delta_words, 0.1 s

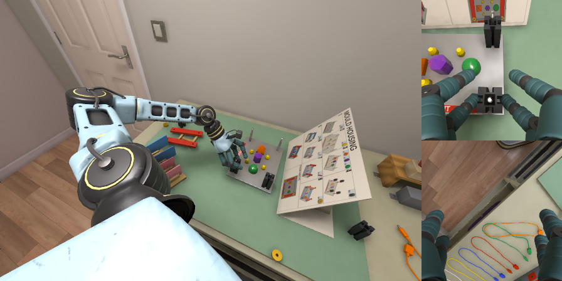R 504 334 -149, 0 100 0, -35 0 94, 112, tips 19 -66 131, 19 66 131, -19 66 131, -19 -66 131. L 105 503 389, 59 76 -28, -45 2 -89, 39, tips 19 28 131, 19 -27 131, -19 -23 133, -19 19 132. Base. Head 56 45. Camera 608, 0 71 71, 100 0 0

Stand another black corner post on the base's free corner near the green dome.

R right 0i500500500m500500500r500500500 L down 12 tipaway 0 open 1t500500500i500500500m500511497r500486495 B500500500
